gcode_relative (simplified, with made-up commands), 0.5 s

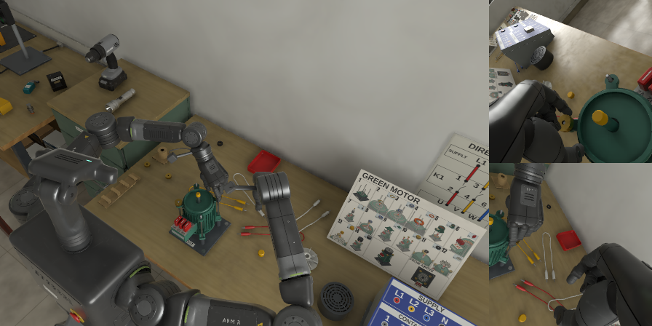R 424 -253 351, 0 1 -100, 82 57 0, 20, tips 15 22 124, 15 71 125, 7 44 74, -10 40 66, -21 39 60. L 453 -60 197, 1 -1 -100, 26 96 0, 24, tips 12 -23 124, 14 -80 126, 7 -43 74, -10 -40 66, -22 -39 59. Base. Camera -146 -537 1225, 57 34 -75, 56 -83 5

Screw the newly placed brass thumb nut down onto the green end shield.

T1 G91 G1 X-3.5 Y0.9 Z1.5
T2 G91 G1 X22.3 Y-3.1 Z1.0 A-0.1 B-0.2 C0.0 S15.9
T2 M100 (index) 1.0 6.2 -1.4
M100 (base) -0.2 0.1 0.0
